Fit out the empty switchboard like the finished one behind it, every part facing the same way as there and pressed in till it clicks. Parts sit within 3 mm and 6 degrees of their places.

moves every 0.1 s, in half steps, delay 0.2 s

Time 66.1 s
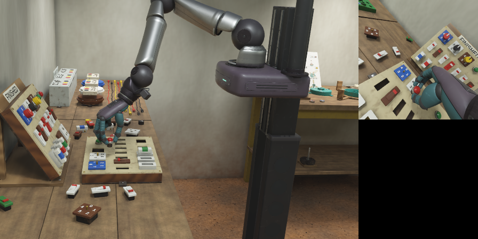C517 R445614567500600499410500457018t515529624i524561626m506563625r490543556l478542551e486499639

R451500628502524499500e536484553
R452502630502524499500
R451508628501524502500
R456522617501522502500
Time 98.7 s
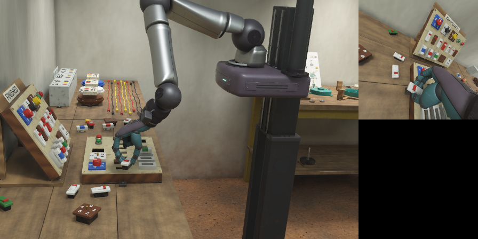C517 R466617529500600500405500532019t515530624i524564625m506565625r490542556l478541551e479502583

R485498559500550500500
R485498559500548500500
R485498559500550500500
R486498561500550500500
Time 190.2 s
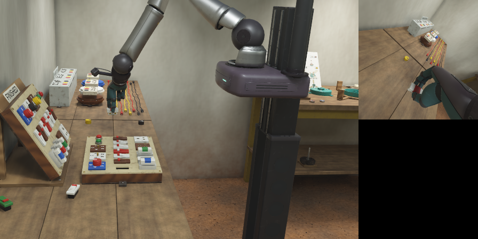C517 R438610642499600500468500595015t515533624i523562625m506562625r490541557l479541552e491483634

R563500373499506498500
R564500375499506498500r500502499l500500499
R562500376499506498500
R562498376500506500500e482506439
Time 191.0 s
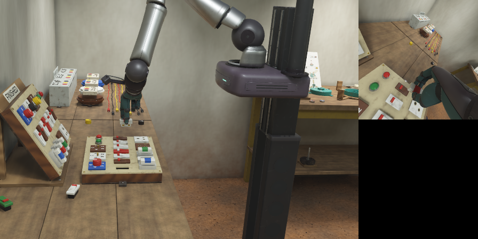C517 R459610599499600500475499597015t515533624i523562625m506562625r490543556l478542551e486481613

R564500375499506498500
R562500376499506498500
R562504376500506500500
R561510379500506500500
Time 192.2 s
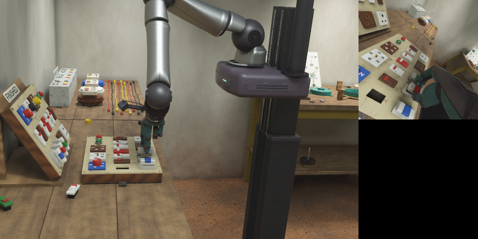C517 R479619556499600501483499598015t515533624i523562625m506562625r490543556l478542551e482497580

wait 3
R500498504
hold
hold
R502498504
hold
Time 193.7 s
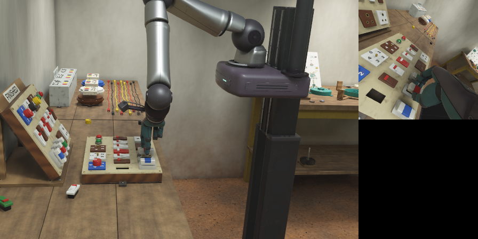C517 R479620557499600500482500598015t515533624i523562625m506562625r490543556l478542551e481497581

R501508502
hold
R501502502t501519493m500491496
hold
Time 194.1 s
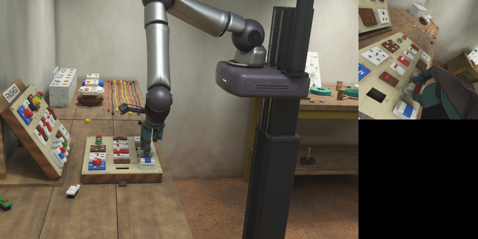C517 R479621557499600500482500598015t515533624i523562625m506562625r490543556l478542551e481498580

hold
Rt503530487i498484494m499486494r500500501l501500501
R501504502t505540479i497478491m499481491
R501510502t505540478i497478490m499480490
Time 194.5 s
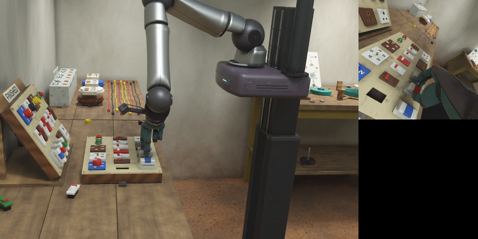C517 R479621557499600500482500598014t515533624i524562625m506562625r490543556l478542551e481498580

R501518502t505540478r500500499
R501524502l500500499
R501530502t505541478i494479491
hold
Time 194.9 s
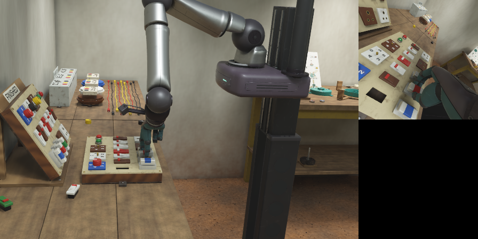C517 R479623557499600500482500598013t516533624i526561625m510562624r490543556l478542551e481500580

hold
hold
hold
R501508502t502523491i498489496m497490496
R501502502t499500500i500499500m500499500
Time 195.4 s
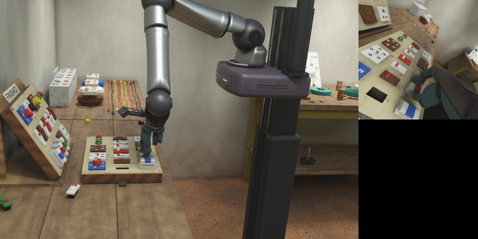C517 R479624557498600500482500598013t515533624i524561625m509562624r490543556l478542551e481501579

R503500501t500498500i500502500m501502500
R504494503t500496500i500504500m502504500
R504480503t501489500i500511500m500510500r500499502l500499501
R499464507t500481500i500521500m500520500r500497503l501498505
R486450530t500486500i500513500m497520500r500498506l500499504
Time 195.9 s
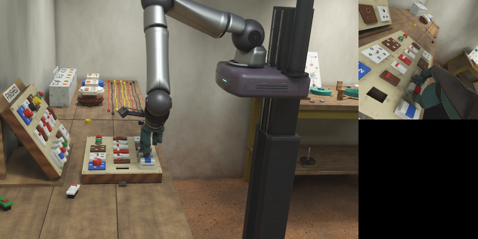C517 R479624556499600500482500598021t515529624i524565625m510565624r490543556l478542551e481500580

R469446554i500505500m497509500r500499504l501498504
R450456586500498500500t500499500m498499500l501499504e501452580
R435472610500496500500m499495500r500500502l501499504
R428486622r500500502
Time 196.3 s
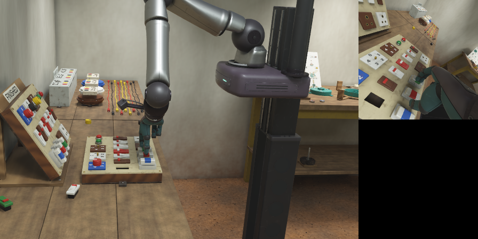C517 R476616561499600500482500598054t515514624i524580625m507584625r490540561l479539556e482492587

R424494629500496500500r500500502
R423496627r500500502
R424498629500496500500r500500502
R424498629r500500502
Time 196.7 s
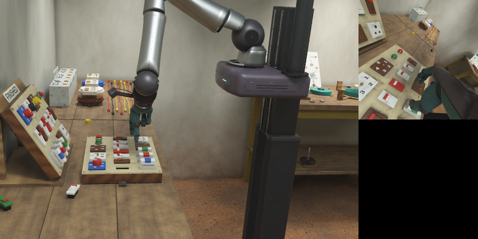C517 R463614583499600499479500598051t515514624i524580625m506580625r490540564l479539559e482488602

R424498629500496500500
R424500629
R423498630501496502500
R424498629
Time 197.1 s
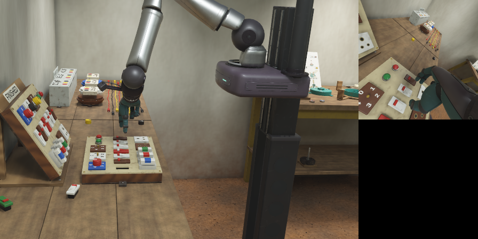C517 R450614604500600499477501597051t515514624i524580625m506580625r490540566l479539559e484486615

R424498629501496502500
R423500627
R423500627500496500500
R423498627
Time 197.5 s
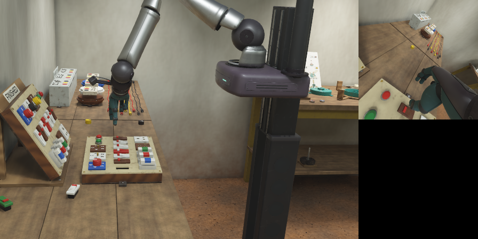C517 R439614622499600499476500597051t515514624i524580625m506580625r490540566l479539559e485487625

R425498626500496500500
R426498628
R426498628501496502500
R423498627
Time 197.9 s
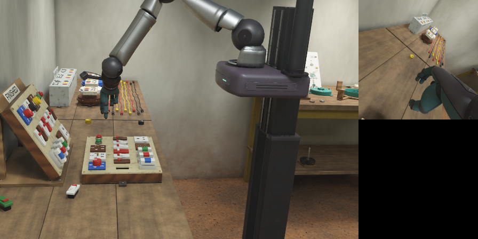C517 R426614643500600499474501597051t515514624i524580625m506580625r490540566l479539559e487492635

R423500627501496502500
R425508626
R427520621
R438544606501498502500
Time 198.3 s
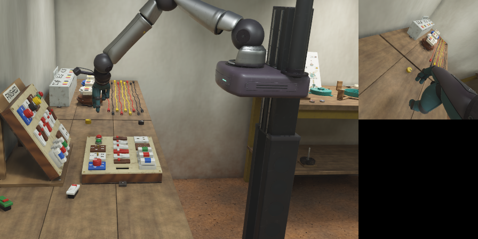C517 R414614664500600499472501596051t515514624i524580625m506580625r490540566l479539559e487501643

R450562586501496502500
R468568557
R483558529
R493538508
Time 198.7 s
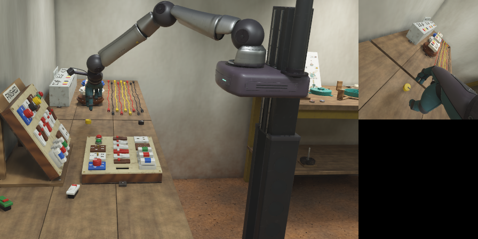C517 R403623682500600499470501595051t515514624i524580625m506580625r490540566l479539559e486519647

hold
hold
hold
R504498498500500500500
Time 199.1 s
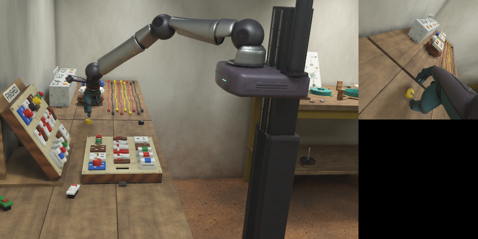C517 R402628683500600499470500595051t515514624i524580625m506580625r490540566l479539559e485525646

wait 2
R503512496500498500500t500505500i500495500m500496501
R504526494502496499500
R504538494t500505500i500495500m500495500
R504540495t500504500i500495500m500495500
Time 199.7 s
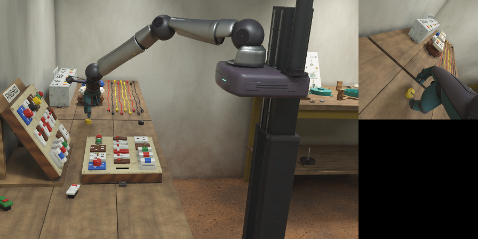C517 R402629683500600499469500595044t515517624i524576625m506577626r490540566l479539559e485526646

R504532498t500504500i500495500m500495500
R504524498t500504500i500495500m500495500
Rt500504500i500495500m500495500
Rt500504500i500495500m500495500
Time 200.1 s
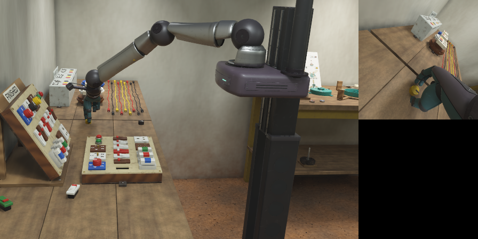C517 R402635683500600500468500595033t515522624i524570625m506571625r490540566l479539559e485531645

Rt500504500i500495500m500495500
R502498499t500504500i500495500m500495500
Rt500505500i500495500m500495500
Rt499500500i499500500m500495500
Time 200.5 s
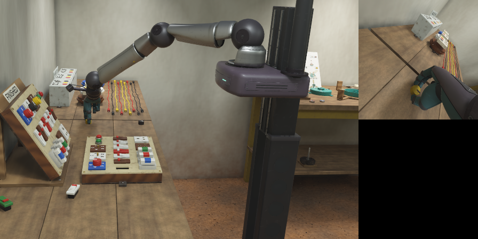C517 R402636683500600500468500595022t515526625i524564626m506564626r490540566l479539559e484532645

Rt500503499i499499499m500499499
Rt501508498i499496499m500498498r500500499l500501499
Rt501514497i500494499m500496498r500500497l500500497
R502490499t501512497l501500497
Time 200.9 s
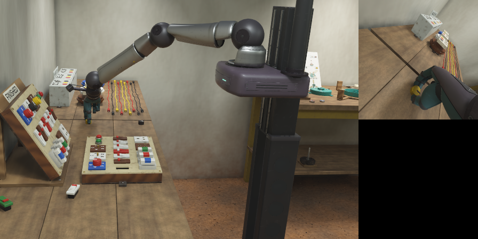C517 R402636683500600500468500595021t515527624i523563625m506563625r490540566l479539559e484532645

R503468496500492500500t501512497i499493498m500494498r500500497l501501497
R504444494500484500500r500500497l501501498
R507432487500472500500r500500497l500500498
R509432482500462500500t501512497r500500497l500500498
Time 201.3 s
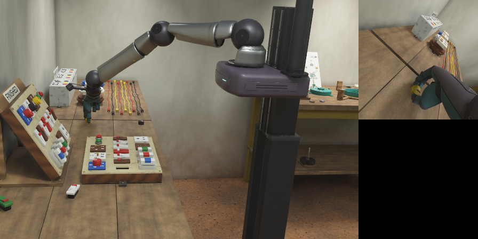C517 R402633682500600500465500594020t515528624i524563626m507563625r490540562l479540555e485528646

R512442471500454500500r500500497l500500498
R515450463500452500500t501513497l500501498
R517460453500450500500i499493498r500501498
R518466448500450500500
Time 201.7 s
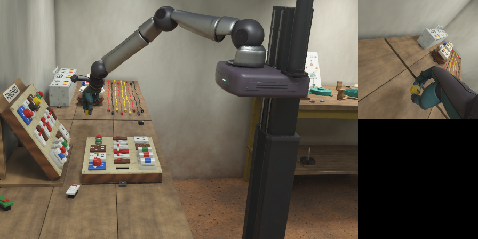C517 R403623679500600500444500583020t515528624i524563626m507562625r491540558l479540553e488513650

R521474444500450500500l500501499
R522480442498450501500r499501499
R522486442498450501500
R521490440498450501500
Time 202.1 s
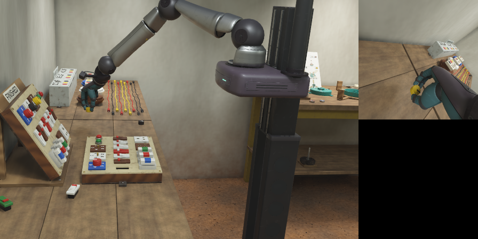C517 R406618670500600501423500564020t515528624i524563626m507562625r490541557l478541551e491504652

R520494438500450500500r500501499
R522496437499452498500
R523498439500452500500
R523498439500452500500e512488510
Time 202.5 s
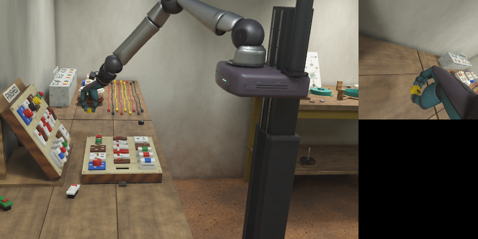C517 R409617660500600500409500540020t515528624i524563626m507562625r490542556l478541551e493499652

R522498442500450500500e511490508
R521498440500450500500
R521498440498450501500
R523498439498450501500
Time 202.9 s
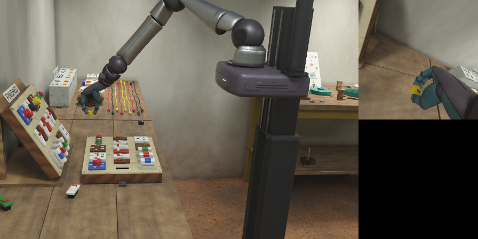C517 R412617651500600501401500514020t515528624i524563626m507562625r490542556l478541551e495497654

R523498439498450501500
R523500439500452500500
R522500437500452500500
R522498437499450498500
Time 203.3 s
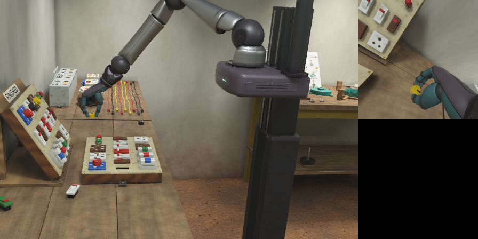C517 R415617640500600500402500482020t515528624i524563626m507562625r490542556l478541551e495495653

R521498440499450498500
R521498440500450500500t502513497m499494498
R521500440500452500500
R523498439500452500500
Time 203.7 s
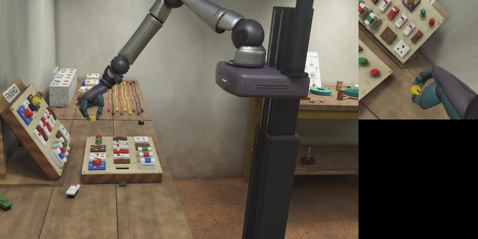C517 R418617631500600500409500459019t515528624i524563626m507562625r490542556l478541551e493494648

R521498440500450500500e481498467
R521498440500450500500
R521498440500450500500
R521498440500452500500
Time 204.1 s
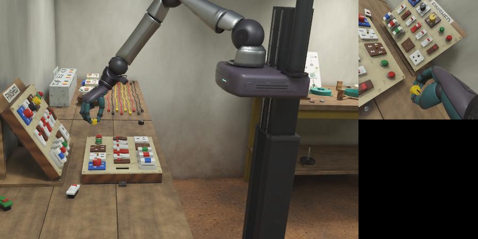C517 R421617621500600500424500435019t515528625i524563626m506562625r490542556l478541551e491493644

R521500440500452500500
R521500440500450500500
R521500440499450498500
R521498440499450498500
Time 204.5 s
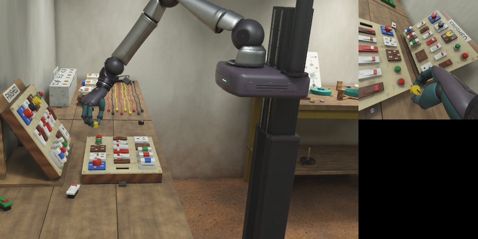C517 R424617611500600501445500417019t515528625i524563626m506562625r490542556l478541551e488494639

R521498440499452498500
R521498440500452500500
R521498440500452500500
R521498440498450501500
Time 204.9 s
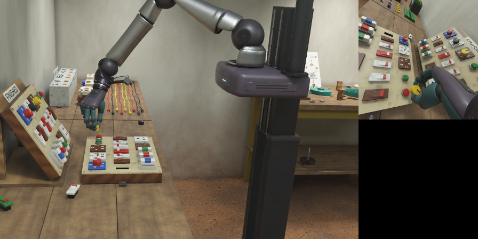C517 R427617600500600500473500404019t515528625i524563626m506562625r490542556l478541551e485495634

R521498440498450501500e479514455
R521500440500450500500
R521502440500450500500
R521502440500452500500
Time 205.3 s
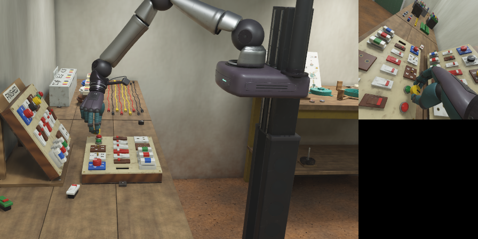C517 R430617592500600500498500400019t515528625i524563626m506562625r490542556l478541551e482497627

R522504442500452500500
R520506443500452500500
R519512450500454500500
R515514459500460500500
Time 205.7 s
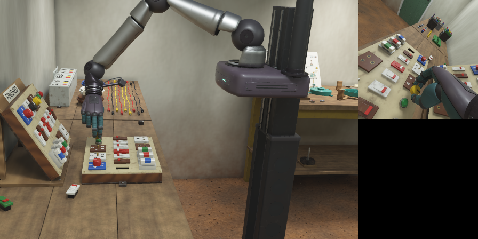C517 R433618581500600500528500404019t515528625i524563626m506562625r490542556l478541551e479500620

R510512475500474500500
R506506486
hold
hold
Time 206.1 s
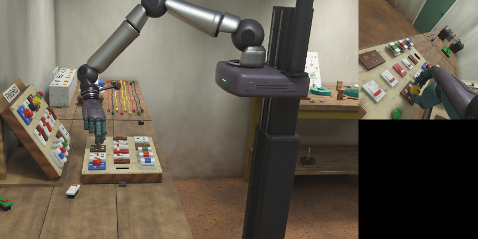C517 R435620577500600500542500409019t515528625i524563626m506562625r490542556l478541551e477503615

R503498501
hold
R501500502502502499500
R500502500503508496500
R500506500503510496500
R500508500
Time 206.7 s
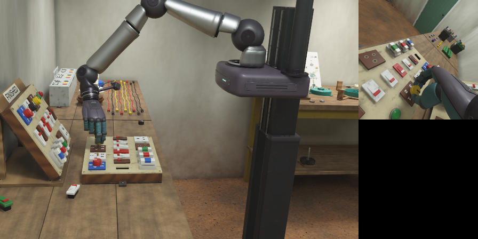C517 R435620576500600501541500409019t515528625i524563626m506562625r490542556l478541551e477503615

R501510502
R501512502
R501512502
R501512502
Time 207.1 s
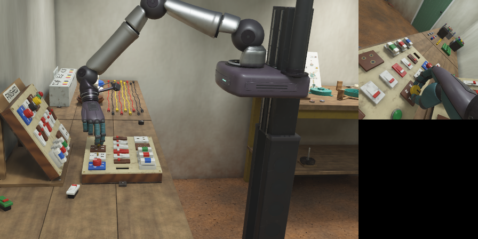C517 R435622576502600501538500407019t515528625i524563626m506562625r490542556l478541551e477505614

R503510501
R503510501
R503508501
hold
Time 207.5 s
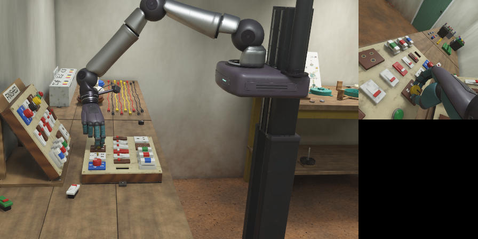C517 R435624576502600501538501407019t515528625i524563626m506562625r490542556l478541551e476506615

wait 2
Rt500507498i499496499m500498499
R503502501t500499500i500500501m500501500
Rt500498500i500502500m500502500
Rt500496500i500504500m500504500
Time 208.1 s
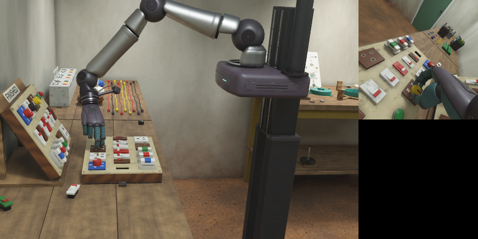C517 R434624576502600501538500407020t515527624i524563626m506562625r490542556l478541551e476507614

Rt500493500i500509499m500509500r500499502l500499501
Rt500496500i500507500r500497503l501497503
Rr500499506l500498505
Rt500501500m500501500r500499504l500499503
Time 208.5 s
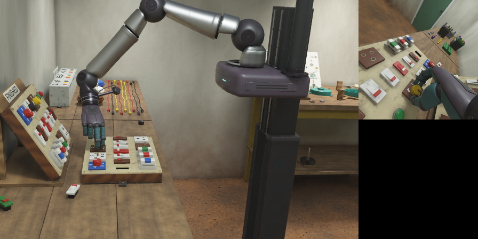C517 R435625576502600501538501407034t515521625i524571626m506570625r490541558l478540552e476507615

Rr500500503l500500502
Rr500500502l501500502
Rr500500502
Rr500500502l501500502
R503480501r500500502l500500502
R503448501r500500502
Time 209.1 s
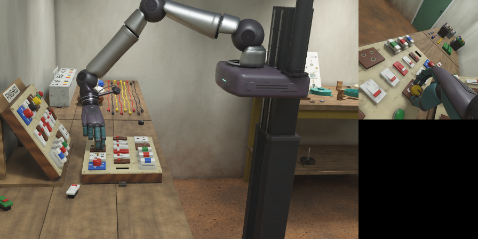C517 R435625576502600501538501407034t515522625i524572626m506571625r490540564l479539557e476507615

R504436491493500499500l500500501
R510452470477500494500
R512484462471500492500
R510508470477500494500
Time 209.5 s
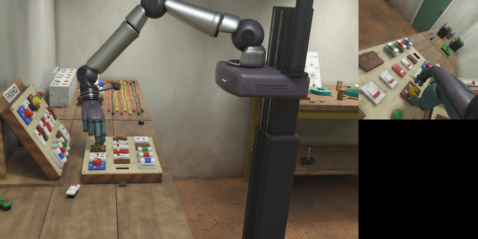C517 R435617575502600498538497407034t515522625i524572626m506571625r490540566l479539559e478502616

R504516487
R504520495
R502522499
R503528501
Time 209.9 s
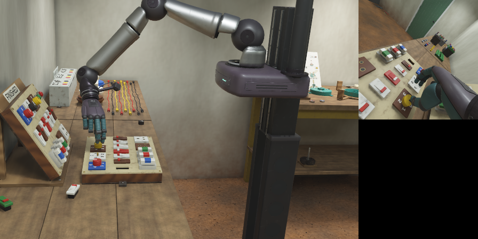C517 R436619571505599488538487408034t515522625i524572626m506571625r490540566l479539559e477507619

R503532501
R504540500
R506542499t499497501
hold
